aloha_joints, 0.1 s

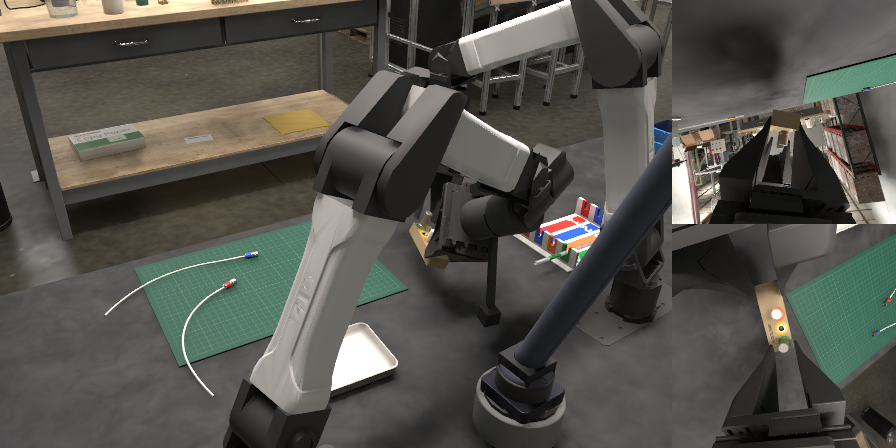R joints 15 14 102 63 64 34, 325 -128 87, -9 42 -90, 34 86 37, 27. L joints 79 29 93 37 143 38, 257 -97 57, 83 -7 -56, 32 88 37, 31. Camera -334 463 581, 73 -46 -51, -54 -84 -1
[1.384, 0.507, 1.624, 0.638, 2.497, 0.660, 0.42, 0.266, 0.250, 1.772, 1.095, 1.122, 0.598, 0.36]

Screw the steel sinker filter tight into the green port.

[1.383, 0.507, 1.624, 0.638, 2.497, 0.660, 0.28, 0.362, 0.308, 1.641, 1.184, 1.237, 0.314, 0.36]
